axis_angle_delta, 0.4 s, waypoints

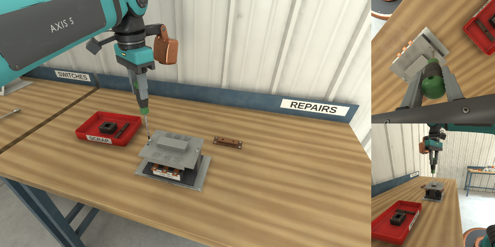R 555 -6 273, 0 0 -100, 48 88 0, 31. Base. Camera 146 -290 515, 76 28 -59, 34 -94 -2

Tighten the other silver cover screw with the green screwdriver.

position: 0.0 -0.5 0.0; rotation: 0.00 0.00 1.00 55.5; gripper: 0.0
base: 0.0 0.0 0.0
